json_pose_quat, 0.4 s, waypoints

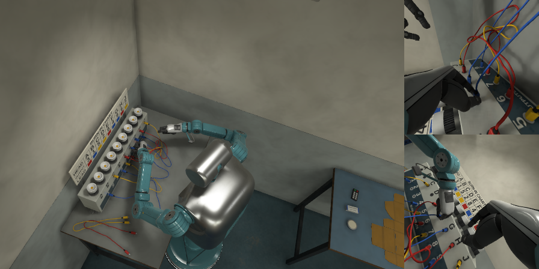R 517 -169 247, 65 29 -70, 39 66 64, 13, tips 15 27 124, 16 66 126, 6 44 74. L 604 -10 149, 72 26 -65, -34 94 0, 1, tips 18 -35 124, 16 -56 125, 7 -45 62. Base. Camera -124 552 1726, 25 -50 -83, -77 -62 14
{"right": {"position": [0.517, -0.169, 0.247], "rotation": [0.278, 0.312, 0.869, 0.266], "gripper": 0.013, "thumb": [0.015, 0.027, 0.124], "index": [0.016, 0.066, 0.126], "middle": [0.006, 0.044, 0.074]}, "left": {"position": [0.604, -0.010, 0.149], "rotation": [0.412, -0.155, 0.895, 0.071], "gripper": 0.001, "thumb": [0.018, -0.035, 0.124], "index": [0.016, -0.056, 0.125], "middle": [0.007, -0.045, 0.062]}, "base": [0.000, 0.000, 0.000]}

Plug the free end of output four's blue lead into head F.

{"right": {"position": [0.518, -0.168, 0.247], "rotation": [0.278, 0.312, 0.869, 0.265], "gripper": 0.014, "thumb": [0.015, 0.027, 0.125], "index": [0.015, 0.066, 0.126]}, "left": {"position": [0.616, -0.001, 0.146], "rotation": [0.417, -0.157, 0.892, 0.074], "gripper": 0.000, "thumb": [0.020, -0.066, 0.109], "index": [0.023, -0.025, 0.108]}}
